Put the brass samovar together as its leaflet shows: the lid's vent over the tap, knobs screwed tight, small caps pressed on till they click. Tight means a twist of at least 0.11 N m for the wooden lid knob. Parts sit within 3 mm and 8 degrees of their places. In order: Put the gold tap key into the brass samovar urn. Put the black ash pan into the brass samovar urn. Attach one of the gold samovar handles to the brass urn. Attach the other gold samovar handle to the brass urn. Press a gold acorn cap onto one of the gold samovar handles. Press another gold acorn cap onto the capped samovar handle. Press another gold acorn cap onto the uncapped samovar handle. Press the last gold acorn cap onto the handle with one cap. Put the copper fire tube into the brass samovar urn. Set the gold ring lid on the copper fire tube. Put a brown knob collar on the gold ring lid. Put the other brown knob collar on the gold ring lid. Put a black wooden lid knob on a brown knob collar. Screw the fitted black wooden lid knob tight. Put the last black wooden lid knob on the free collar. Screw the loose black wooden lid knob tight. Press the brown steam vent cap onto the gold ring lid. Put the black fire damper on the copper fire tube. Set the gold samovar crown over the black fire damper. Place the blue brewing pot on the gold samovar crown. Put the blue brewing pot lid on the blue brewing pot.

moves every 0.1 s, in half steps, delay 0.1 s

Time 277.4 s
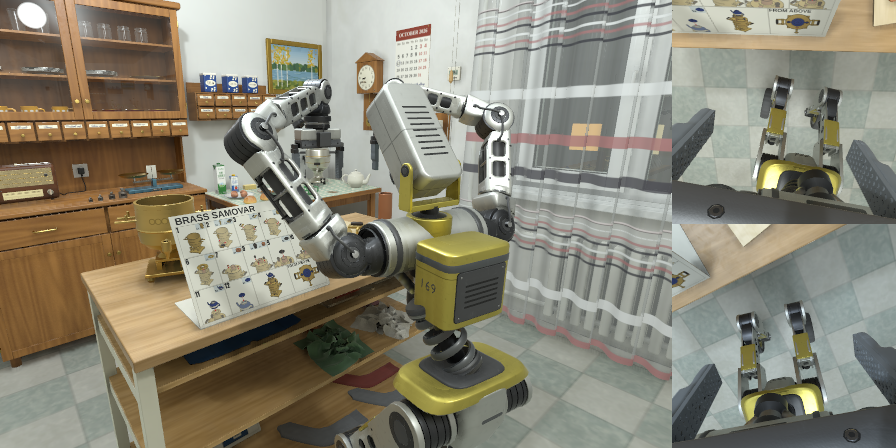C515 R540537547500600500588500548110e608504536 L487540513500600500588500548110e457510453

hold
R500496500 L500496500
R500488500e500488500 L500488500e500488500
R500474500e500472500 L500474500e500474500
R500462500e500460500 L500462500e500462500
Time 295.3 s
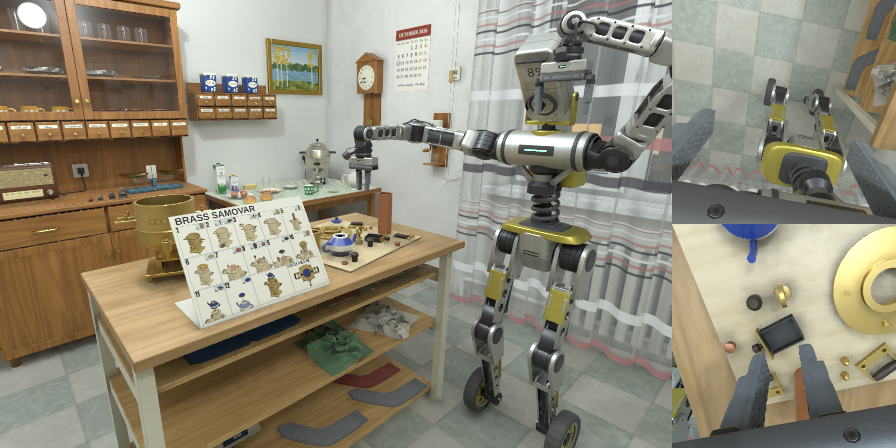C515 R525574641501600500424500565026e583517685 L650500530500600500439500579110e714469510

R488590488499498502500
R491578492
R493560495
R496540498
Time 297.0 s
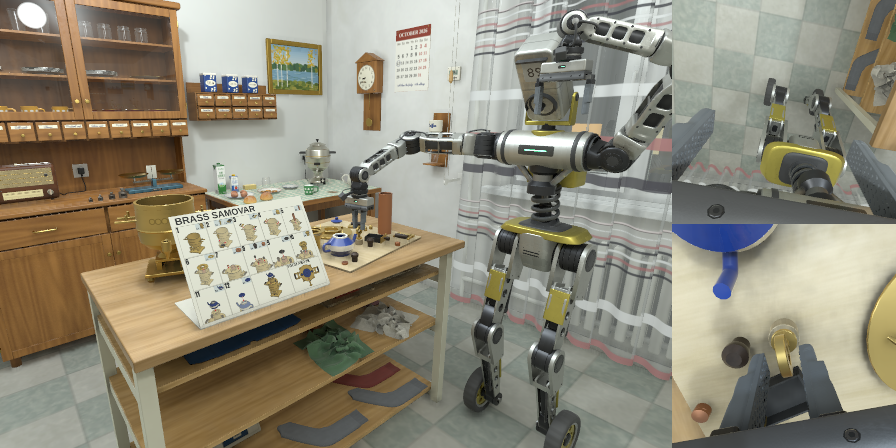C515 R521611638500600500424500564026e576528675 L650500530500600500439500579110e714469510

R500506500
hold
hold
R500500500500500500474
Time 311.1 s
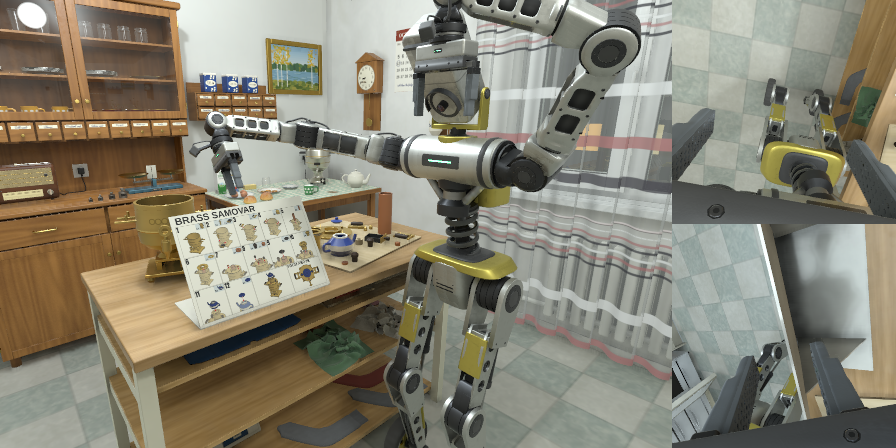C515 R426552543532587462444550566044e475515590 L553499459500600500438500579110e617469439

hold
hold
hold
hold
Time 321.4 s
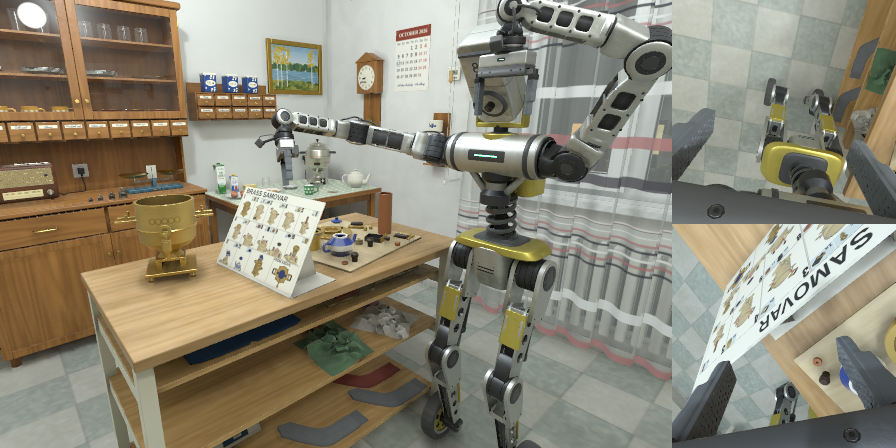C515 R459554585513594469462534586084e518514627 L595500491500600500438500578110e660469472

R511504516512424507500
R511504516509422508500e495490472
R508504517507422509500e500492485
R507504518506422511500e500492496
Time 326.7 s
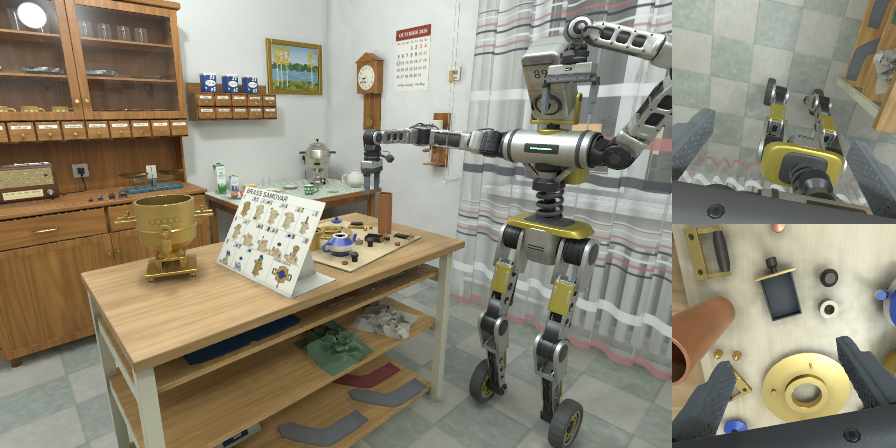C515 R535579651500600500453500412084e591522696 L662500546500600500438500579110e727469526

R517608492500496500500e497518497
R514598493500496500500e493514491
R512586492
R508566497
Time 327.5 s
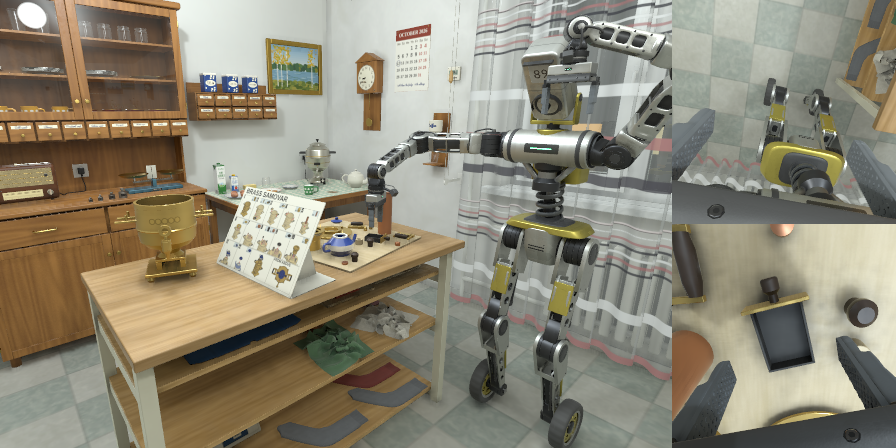C515 R539609649500600500456500410084e590529694 L662500546500600500438500579110e727469526

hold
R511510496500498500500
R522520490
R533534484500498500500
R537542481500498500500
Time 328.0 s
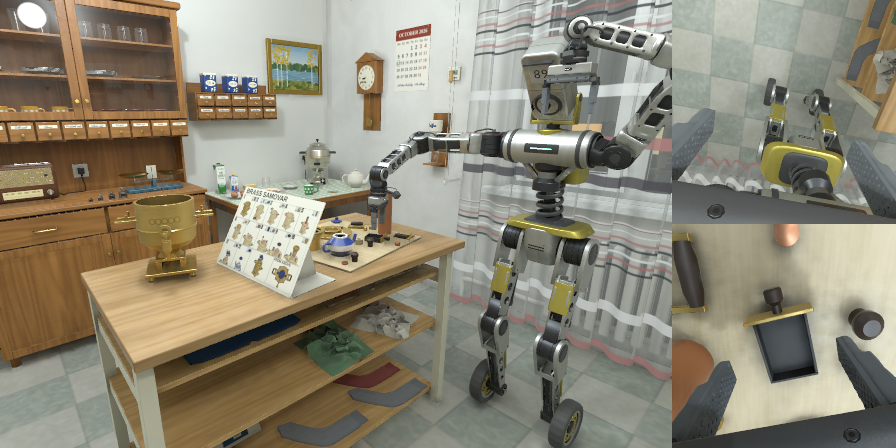C515 R543613647500600500457500410084e590530695 L662500546500600500438500579110e727469526

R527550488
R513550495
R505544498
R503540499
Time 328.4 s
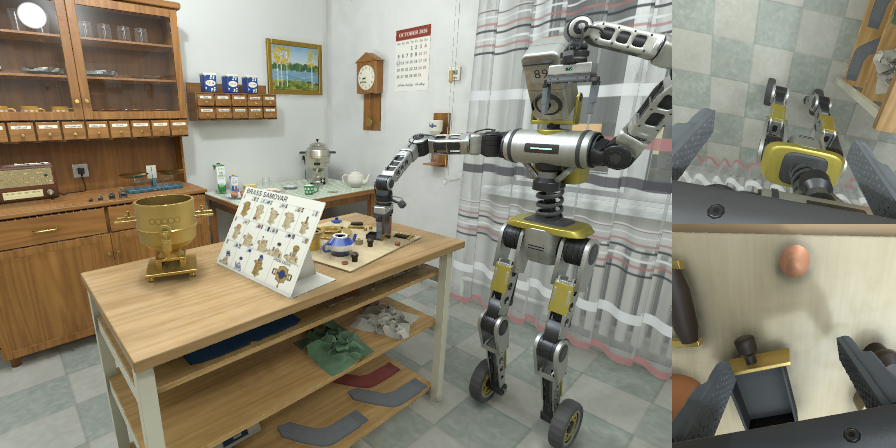C515 R547620646500600501457501410085e589532693 L663499546500600500438500579110e727469526

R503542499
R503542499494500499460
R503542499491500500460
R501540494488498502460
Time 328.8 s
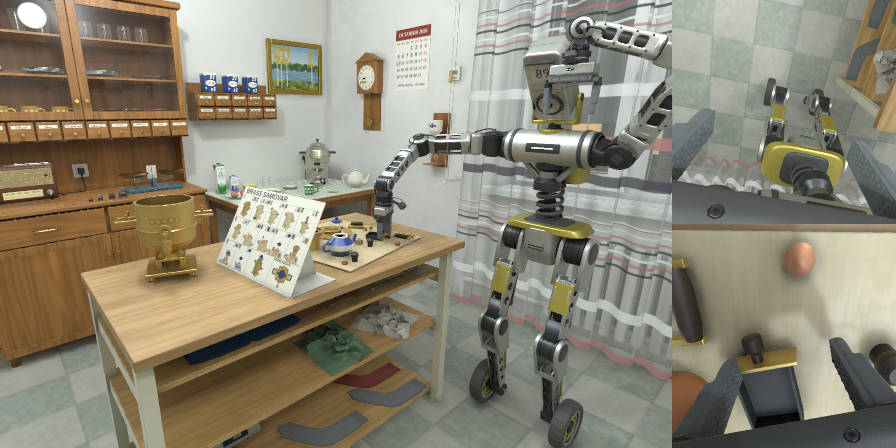C515 R547620645500600504457504410056e588532691 L663500546500600500438500579110e727469526

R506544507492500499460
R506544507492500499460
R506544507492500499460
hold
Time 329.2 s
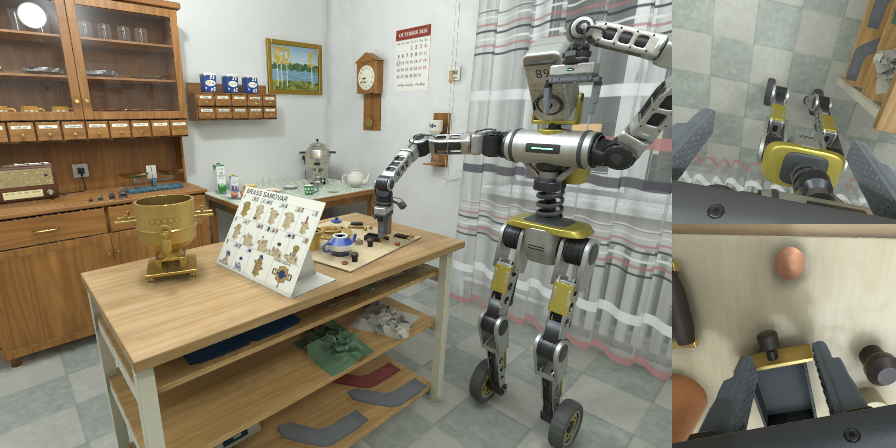C515 R546620645499600503457502410047e588532691 L663500545500600500438500579110e727469526

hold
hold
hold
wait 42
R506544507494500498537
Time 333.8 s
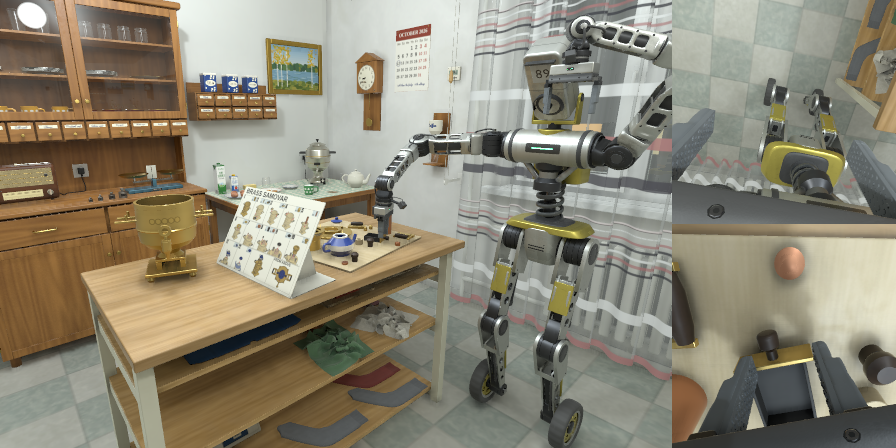C515 R546620645499600502457502410047e588532691 L663499545500600500438500579110e727469526

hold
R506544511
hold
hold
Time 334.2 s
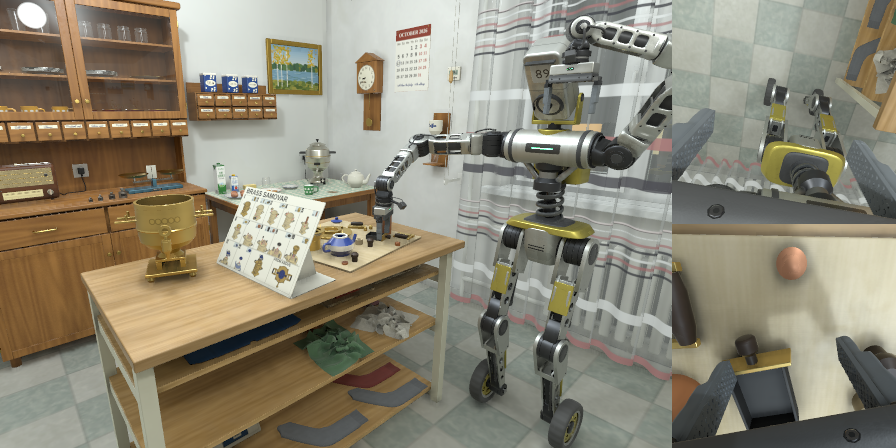C515 R547620645500600504457504410084e588532691 L663499545500600500438500579110e727469526

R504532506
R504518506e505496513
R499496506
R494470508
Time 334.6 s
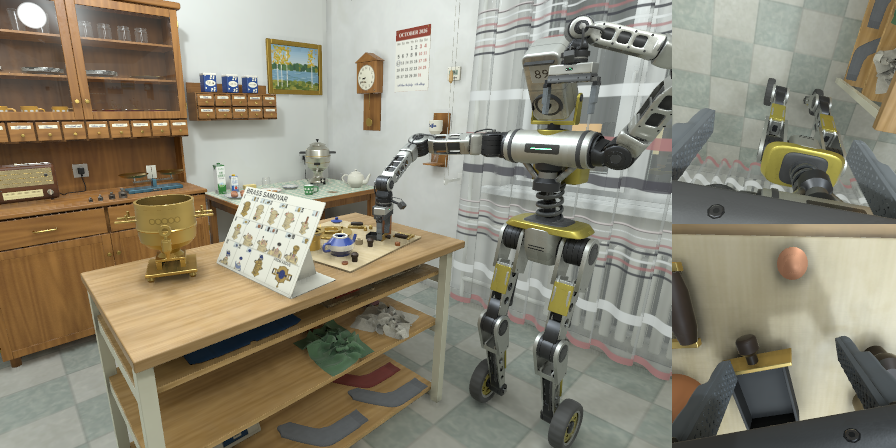C515 R547620645501600503457503410083e588532691 L662500545500600500438500579110e727469526

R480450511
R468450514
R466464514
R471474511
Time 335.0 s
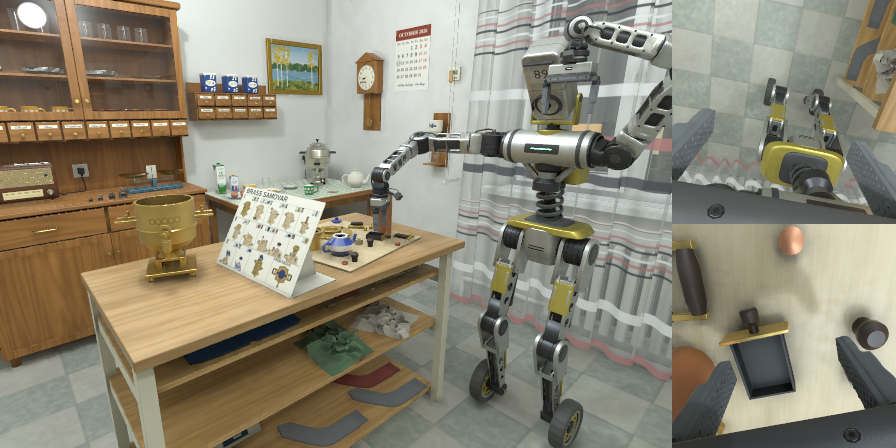C515 R542611648500600500457500410084e590530695 L662499546500600500438500579110e727469526

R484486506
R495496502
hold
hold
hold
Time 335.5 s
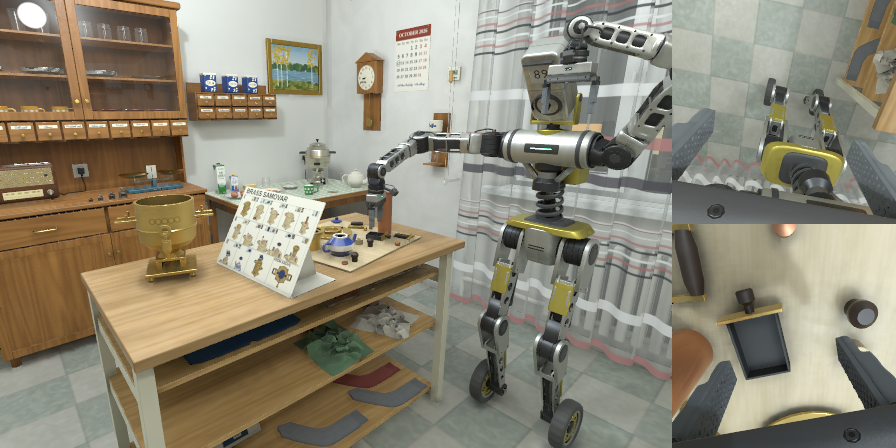C515 R539609649500600500457500410084e590529694 L662499546500600500438500579110e727469526

hold
R500502500
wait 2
R500488500
R500470500500500500492
R497446501
R496430505
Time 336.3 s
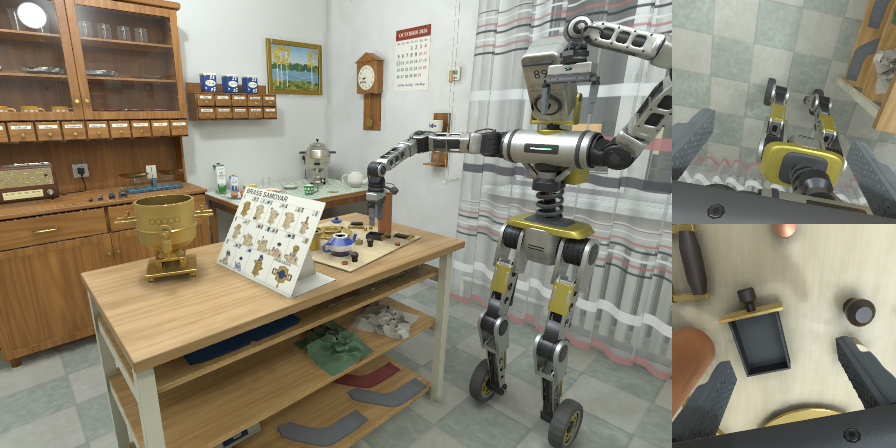C515 R539606649500600500457500410076e590528695 L662499546500600500438500579110e727469526

R490418513500504500500
R483410523500510500500
R475412537500518500500
R469418547500526500500e503478503
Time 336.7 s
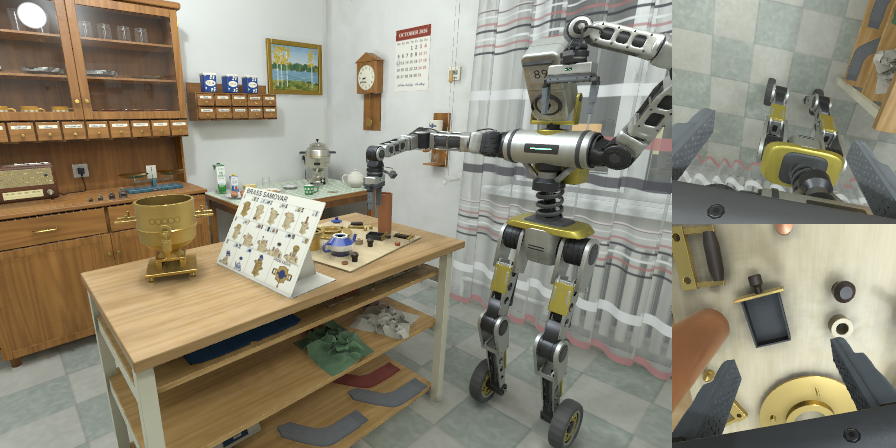C515 R537589652500600500454500411076e592525698 L662500546500600500438500579110e727469526

R462426553501530498500
R460432557500530500500
R460452557502530501500
R461470555502530501500
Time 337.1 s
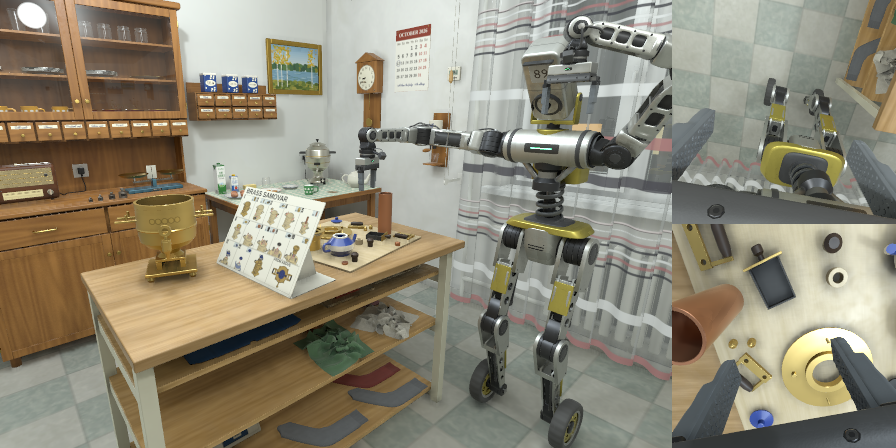C515 R529571665500600499435499424076e592521698 L662500546500600500438500579110e727469526

R468484543500524500500
R478494530500516500500
R489500515
R496500505502502501500
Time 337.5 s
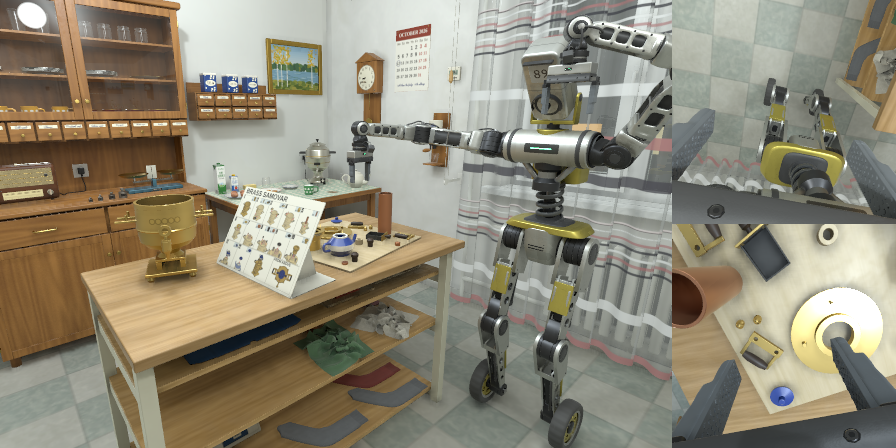C515 R523568672500600499424500435076e591520696 L662500546500600500438500579110e727469526

hold
hold
R500502500
B491500500
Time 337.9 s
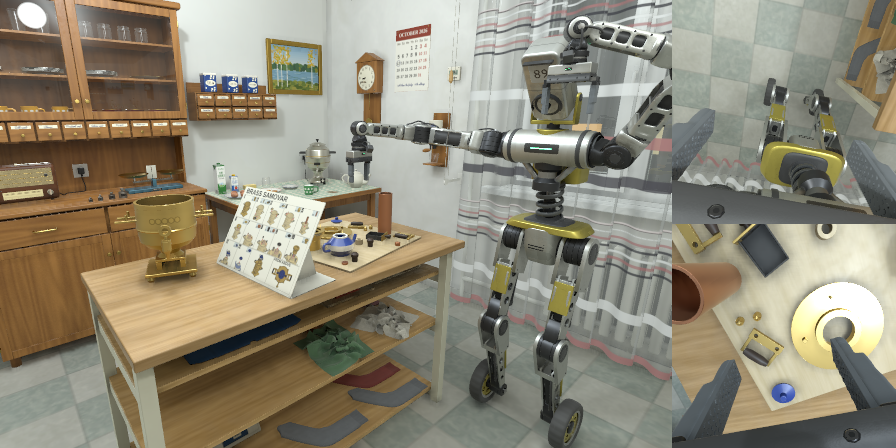C515 R523568673500600500424500435076e591520695 L662500546500600500438500579110e727469526

B475500500
B459500501
B451500501
B453500500
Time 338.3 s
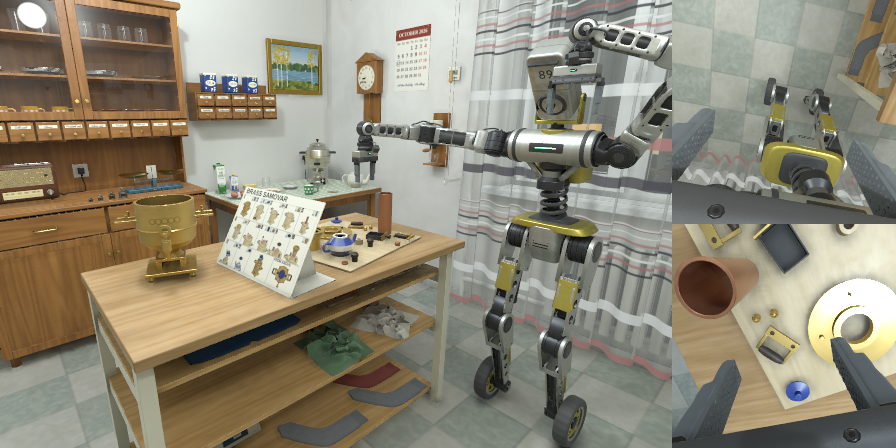C515 R532568680500600500424500435076e598520701 L672500553500600500438500578110e734469532

B463500500
B480500500
hold
hold
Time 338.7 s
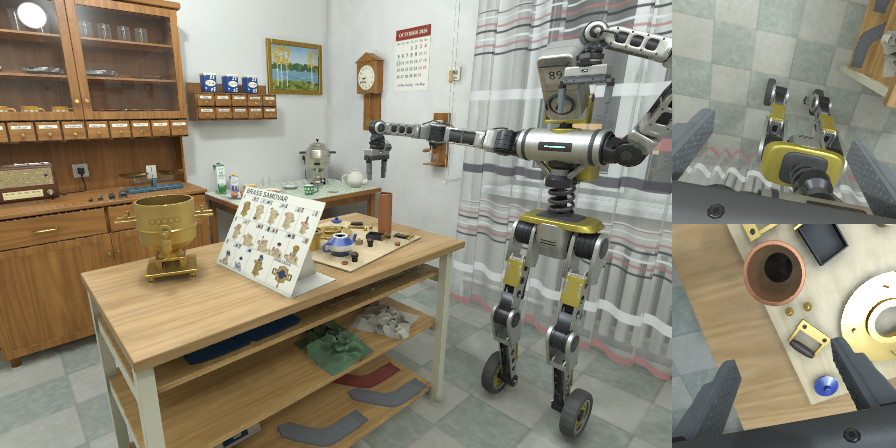C515 R543568689500600500424500435076e610520711 L683499562500600500438500578110e747469542

hold
hold
hold
hold
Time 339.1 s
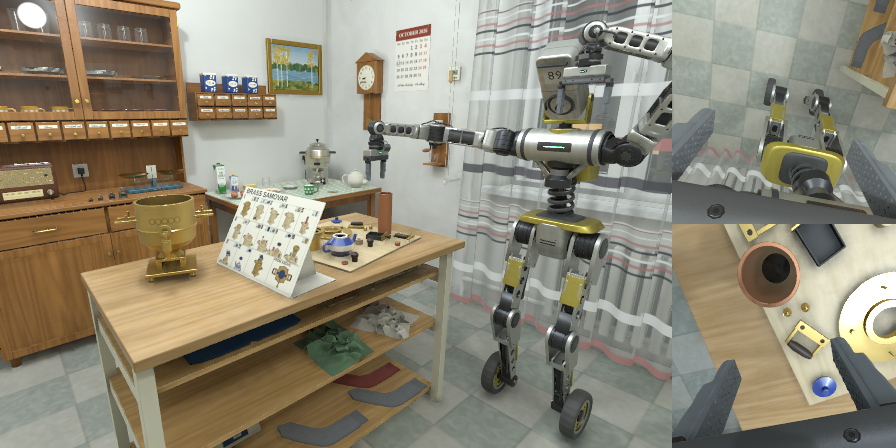C515 R542568688500600500424500435076e610520710 L682500561500600500438500578110e746469541

hold
hold
R503500499
R509504489
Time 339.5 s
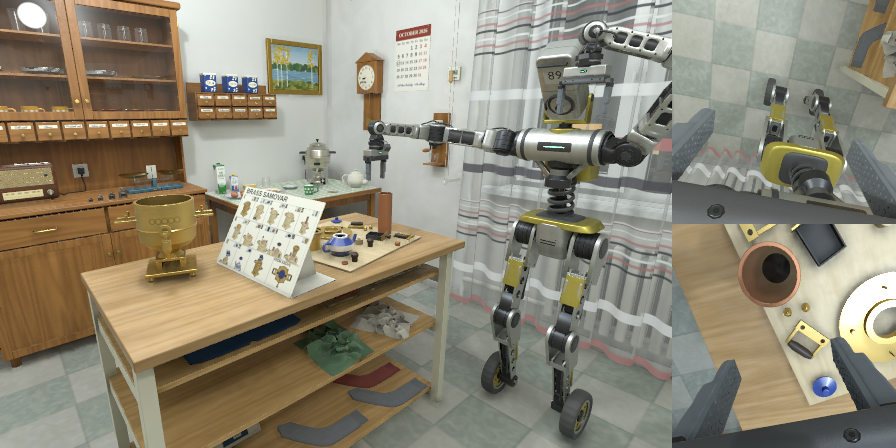C515 R542568688500600500424500435076e610520710 L682500561500600500438500578110e746469541

R518508479
R521510476
R518510479
R512508488
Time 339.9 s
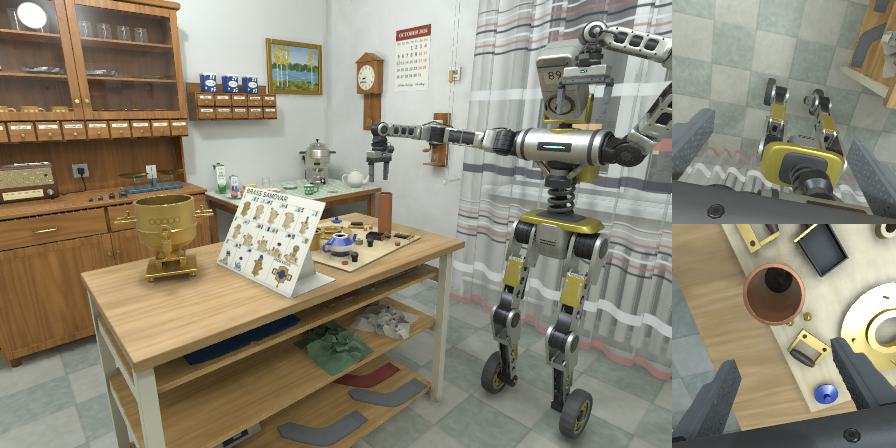C515 R545570684500600500424500435076e611521712 L682500561500600500438500578110e746469541

hold
R501500498
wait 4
R500498500
hold
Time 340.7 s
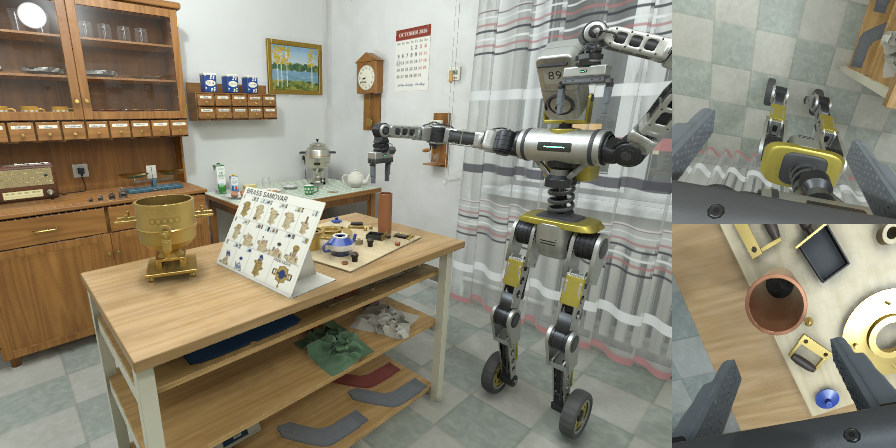C515 R546570683500600500424500435076e612521713 L682500561500600500438500578110e746469541

hold
hold
R507512490
R515526480
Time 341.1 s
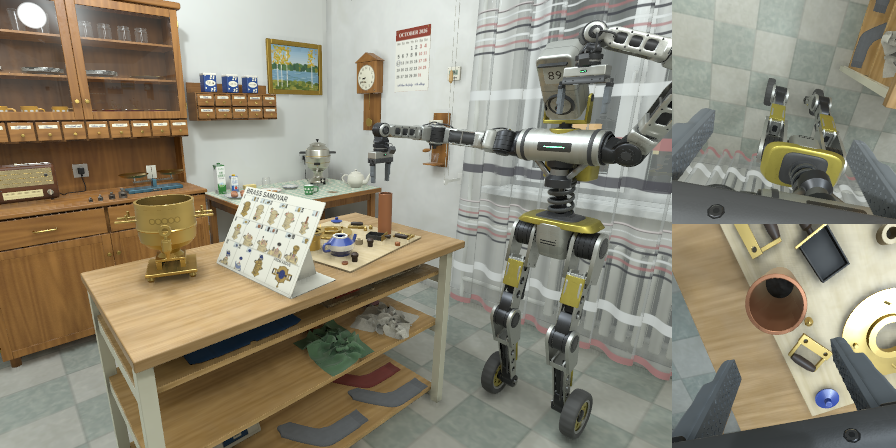C515 R547571682500600500424500435076e612522713 L682500561500600500438500578110e746469541

R525540472
R526548470
R518556479
R508556491
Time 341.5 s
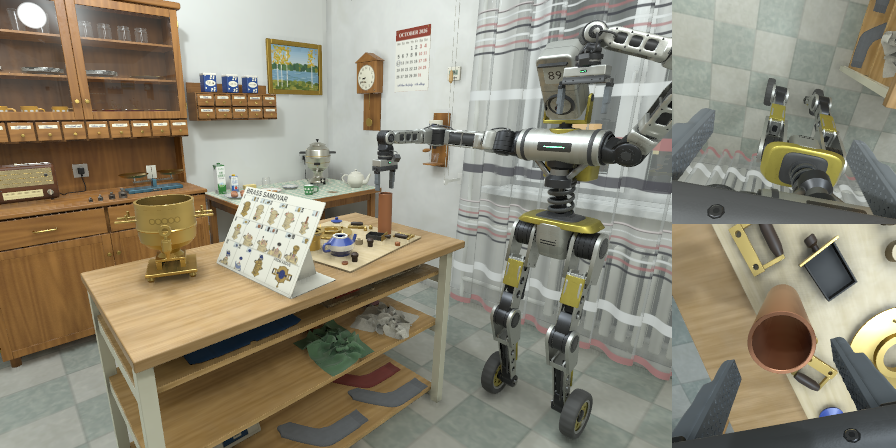C515 R551579677500600500424500435076e612523715 L682500561500600500438500578110e746469541

R503548497
R500538500
R498522499
R500508500
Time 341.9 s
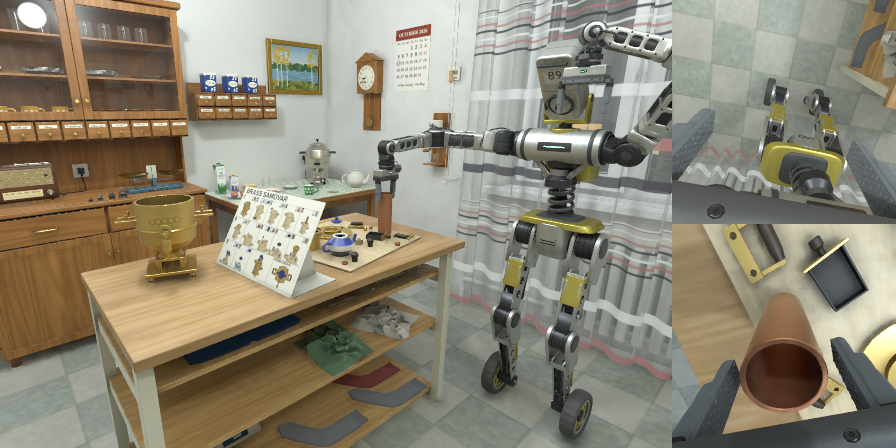C515 R552589676500600500424500435076e612526715 L682500561500600500438500578110e746469541

R500500500
hold
R498500499500500500460
R498500499500500500460
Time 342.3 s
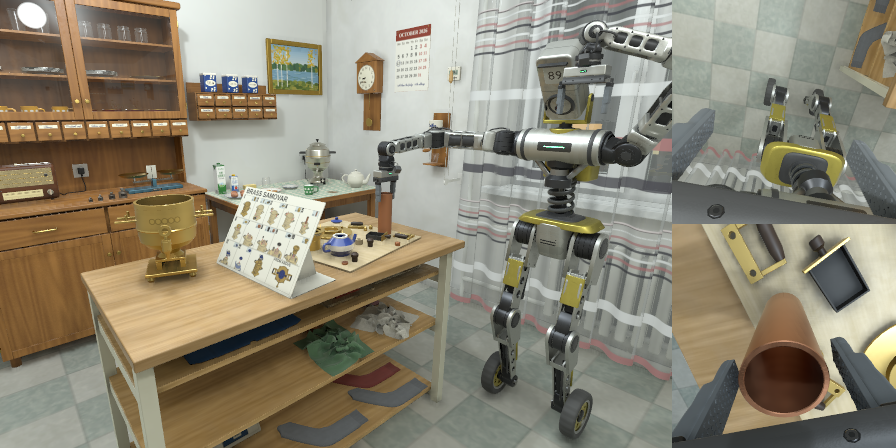C515 R552589676500600500424500435075e612526715 L682500561500600500438500578110e746469541

R500500500500500500460
R500500500500500500490
R500500500500500500490
R500500500500500500490
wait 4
R500482500
R501462498
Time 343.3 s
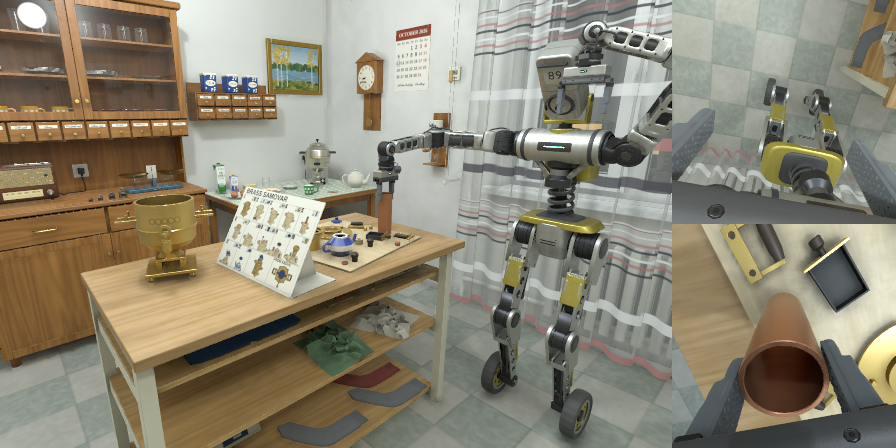C515 R552589676500600500424500435060e612526715 L682500561500600500438500578110e746469541

R501438487
R506428472500502500500e496478489
R512446438500506500500e487476475
R516478407500510500500e480482461
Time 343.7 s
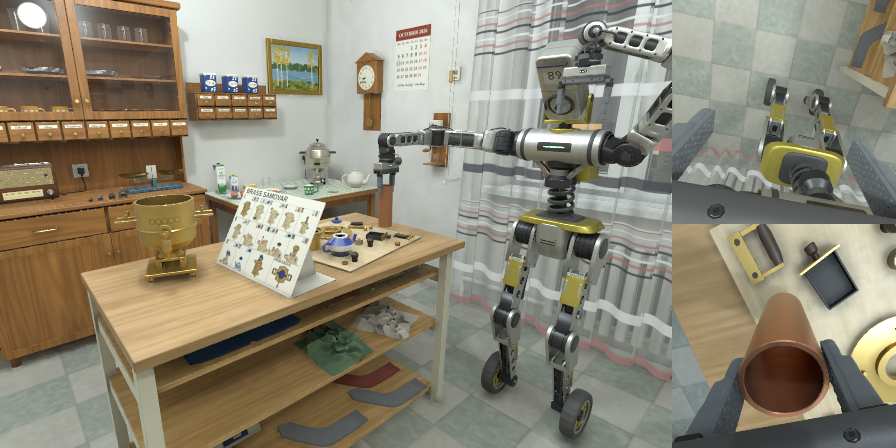C515 R552578674500600500424500436060e612523714 L681500561500600500438500578110e746469542

R521502391500512500500e474488449
R522510390500512500500e473492442
R521512391500510500500e473494436
R520512393498510499500e474494430
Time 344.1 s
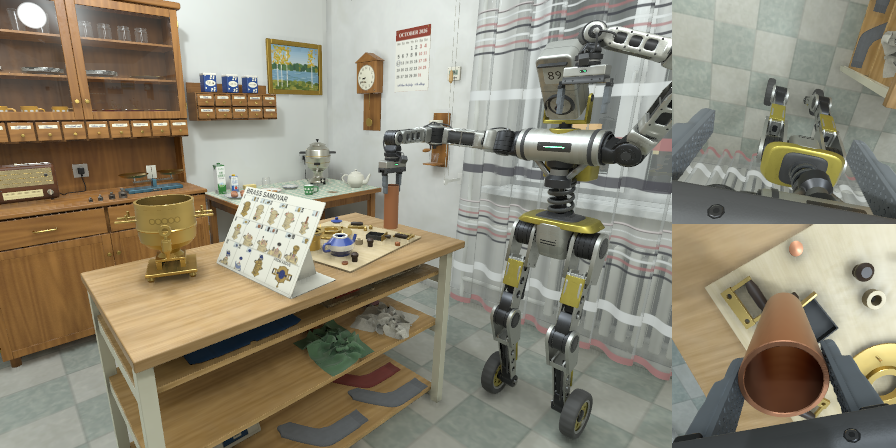C515 R556577653500600501418500442060e607520704 L681500561500600500438500578110e746469542

R517510401498510499500e479494432
R515508415500508500500
R513504436499506502500
R509502458499504502500
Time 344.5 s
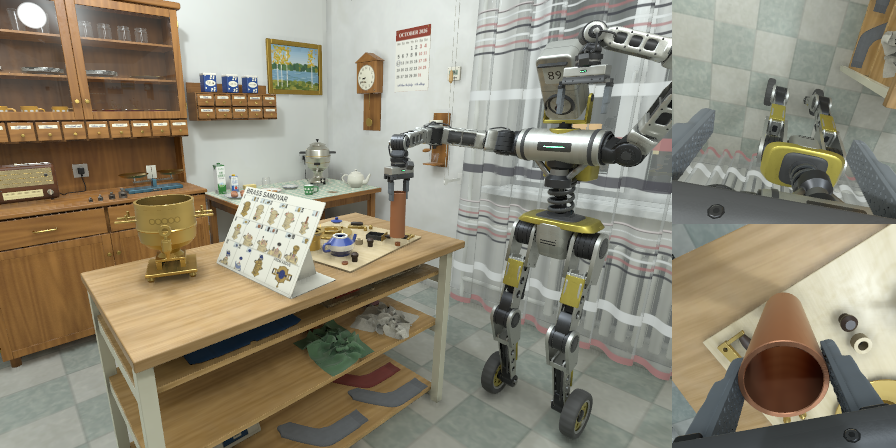C515 R559580632500600500415501448060e602520689 L681500561500600500438500578110e746469541

R504500480500502500500
hold
R500498500
hold
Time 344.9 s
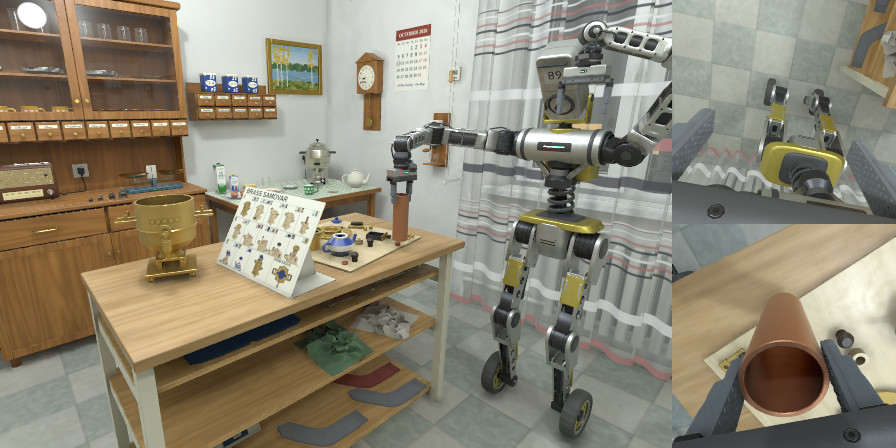C515 R560581626500600500414500450060e601520685 L681500561500600500438500578110e746469541

B501500500
B509500500
B524500500
B540500500
B551500500
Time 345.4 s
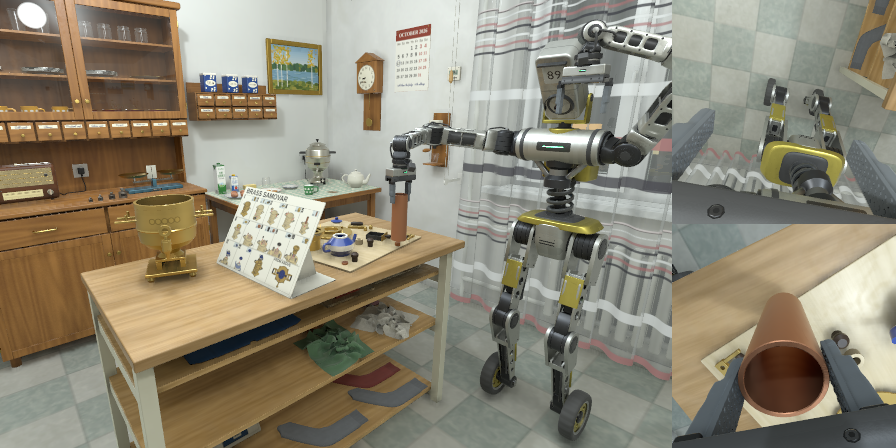C515 R556580622500600500414500449060e594520680 L677499558500600500438500578110e740469536

B555500500
B553500500
B543500500
B529500500
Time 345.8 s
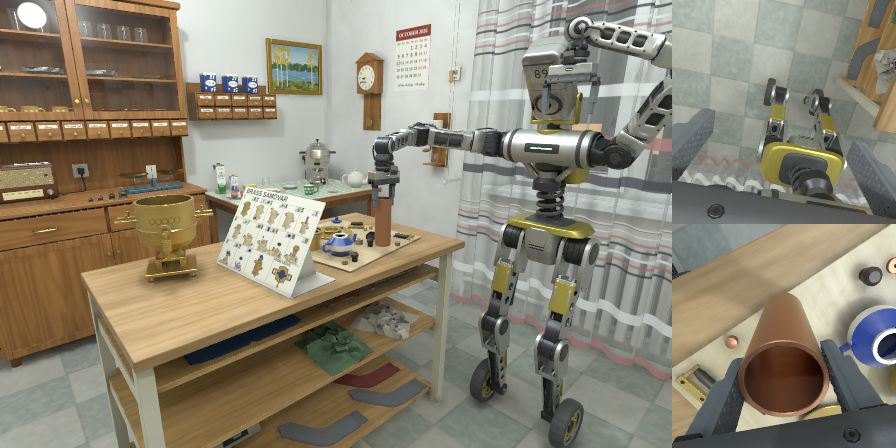C515 R540581609500600500414500449060e581520669 L661500544500600500438500578110e726469525

B512500500
hold
hold
hold
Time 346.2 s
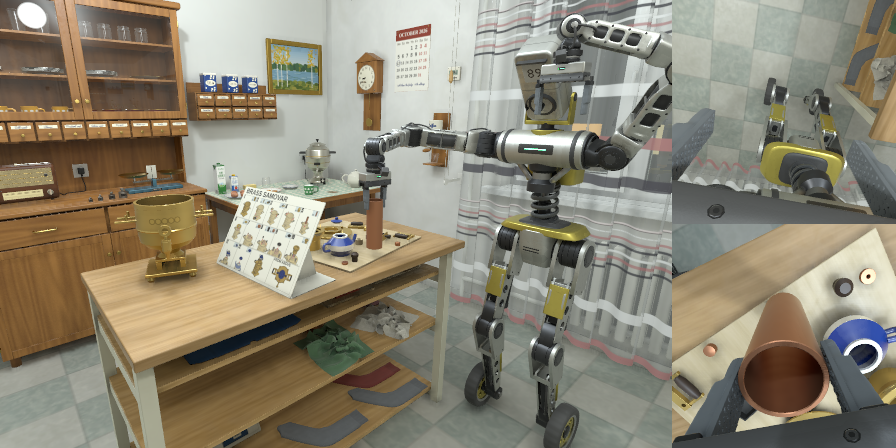C515 R534581604500600500414500449060e574520664 L655500539501600500438500578110e720469520

hold
hold
hold
hold
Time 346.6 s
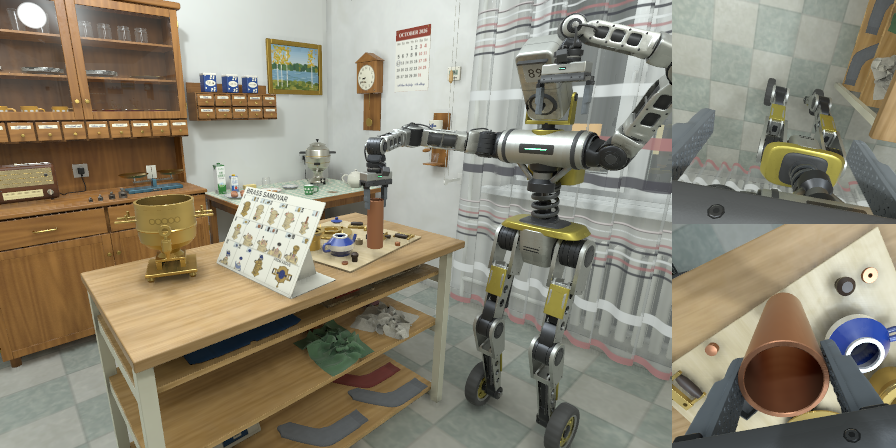C515 R534581605500600500414500449060e575520664 L655500540500600500438500578110e720469521

hold
R496510505
R493524510
R494532513
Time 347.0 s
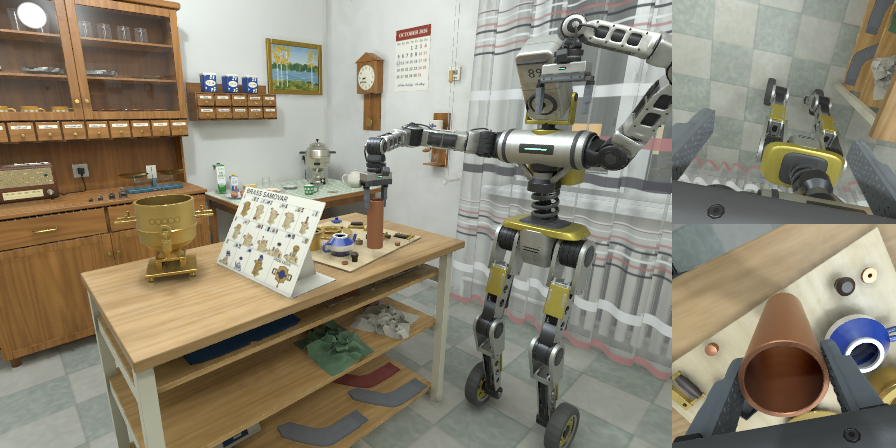C515 R534581605500600500414500449060e575520664 L655500540500600500438500578110e720469520

R496528509
R498518504
R500510500
R501506498
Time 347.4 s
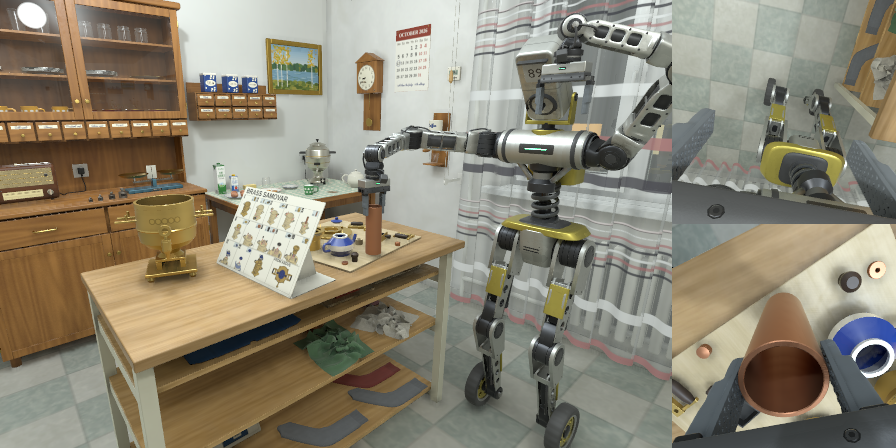C515 R533588607500600500414500449060e574523665 L655500540500600500438500578110e720469520

R500506500
hold
hold
hold
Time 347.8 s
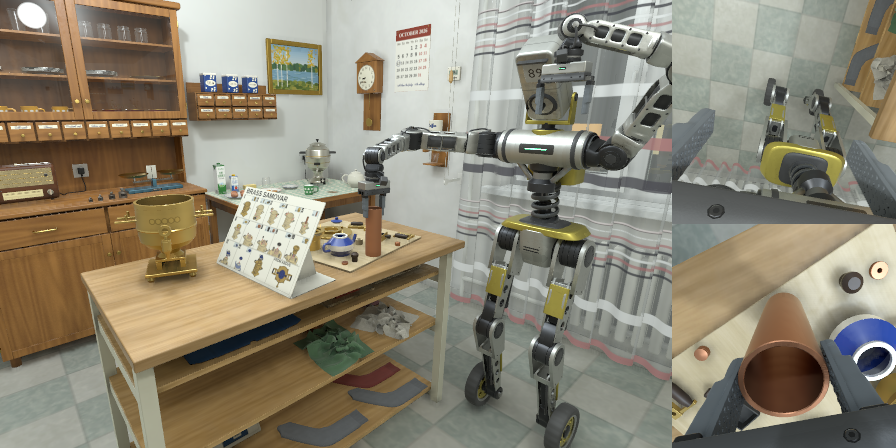C515 R533589607500600500414500449060e574523665 L655500540500600500438500578110e720469520

hold
hold
R502500501
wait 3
R502502501500500500516
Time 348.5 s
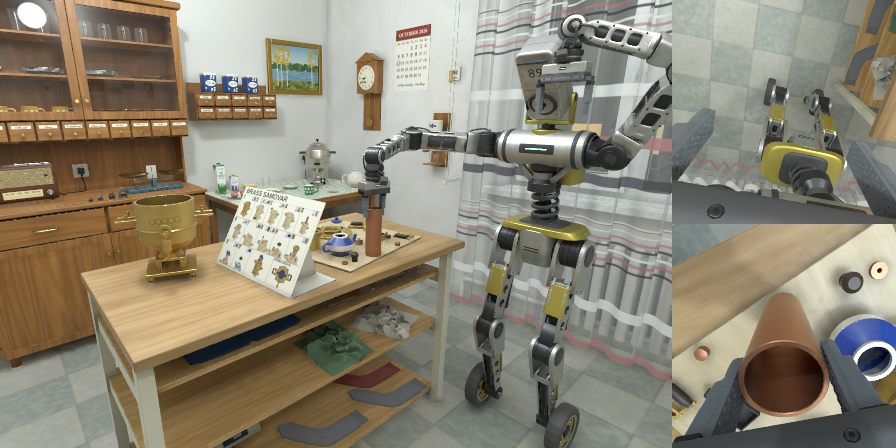C515 R533589607500600500414500449060e574523665 L655500540500600500438500578110e720469520

hold
hold
R500500500
R500490500
R500476500
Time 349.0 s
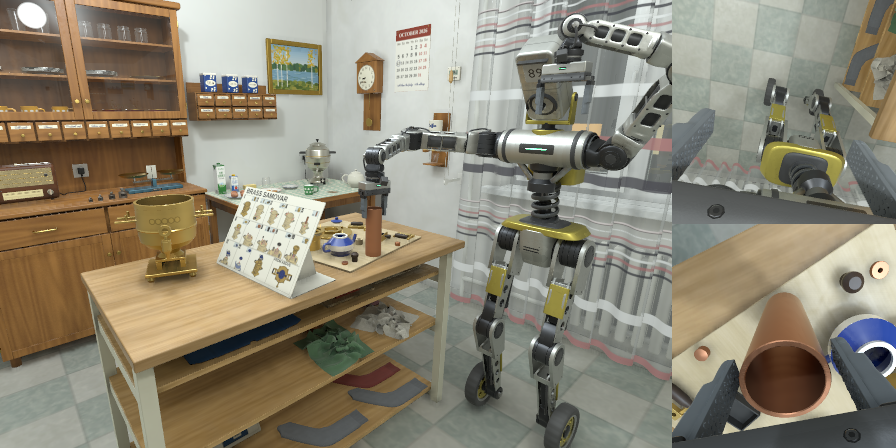C515 R533589607500600500414500449076e575524665 L655500540500600500438500578110e720469520

R500454500
R498434504
R495428522500492500500
R486438553500480500500e511476535
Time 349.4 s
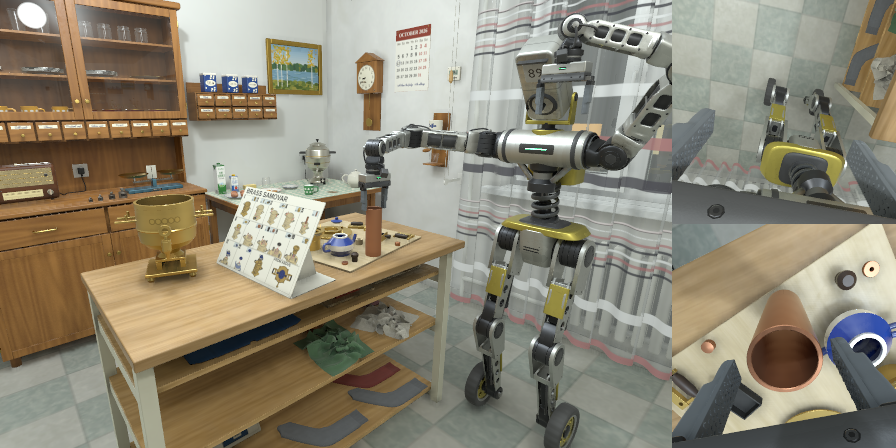C515 R533580607500600500414500449076e575521666 L655500540500600500438500578110e720469520

R478462580500468500508e513484549
R475492594500462500500
R474514600500460500500
R473522602500458500500
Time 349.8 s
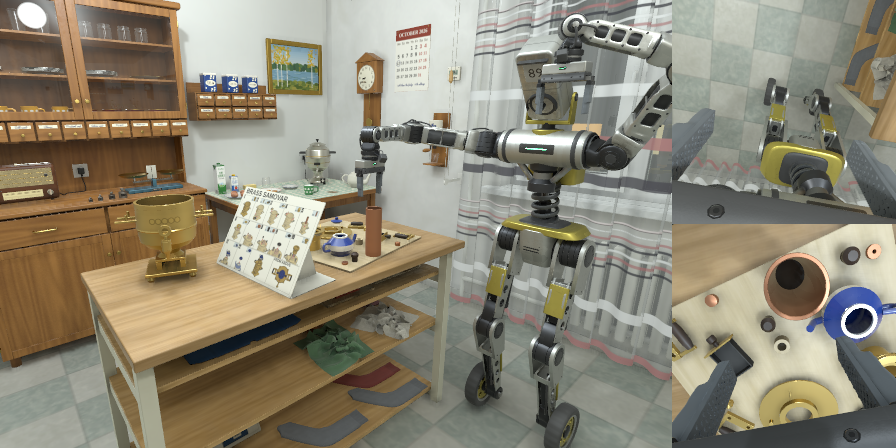C515 R529572622500600500426500433084e578518676 L655500540500600500438500578110e720469520

R474520595502460501500
R477518584502466501500
R482514566500474500500
R486510548500480500500
